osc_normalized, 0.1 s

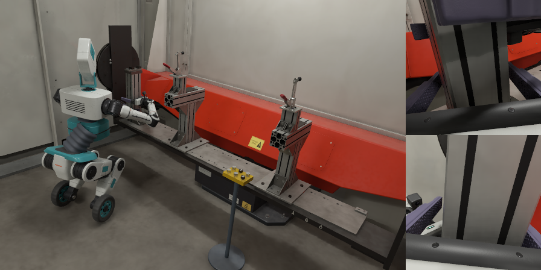R 585 38 224, 17 99 1, 99 -17 0, 128. L 606 -32 133, 70 -71 3, -71 -71 -1, 128. Base. Camera -1538 -1502 1043, 85 33 -41, 39 -92 7

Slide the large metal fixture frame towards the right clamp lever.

[-0.010, 0.000, 0.000, 0.000, 0.000, 0.000, -1.00, -0.010, 0.000, 0.000, 0.000, 0.000, 0.000, -1.00, 0.000, 0.000, 0.000]
